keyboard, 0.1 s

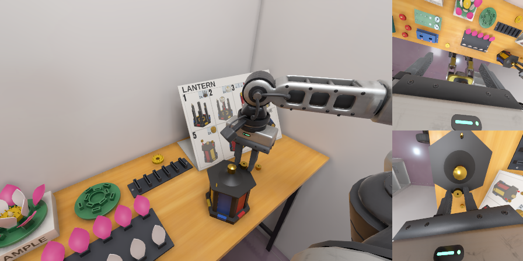R 130 346 364, 0 100 0, -81 0 59, 27. L -336 11 102, 0 100 0, 78 0 63, 110. Base. Camera 480, 0 55 83, 100 0 0

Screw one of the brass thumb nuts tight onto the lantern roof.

R> q11
